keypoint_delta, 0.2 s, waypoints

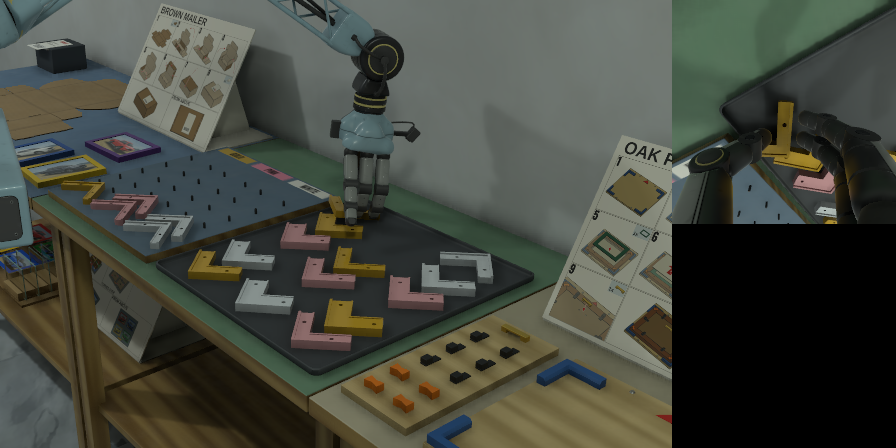R 41 651 1605, -12 99 -5, 15 -3 -99, 32, tips 0 -29 176, 30 27 178, 0 27 178, -30 118 163. Base. Camera 693, 0 40 92, 100 -1 0

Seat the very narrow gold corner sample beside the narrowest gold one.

R499506500500500495499500504t500500500i500500500m500500500r500506495 B500500500
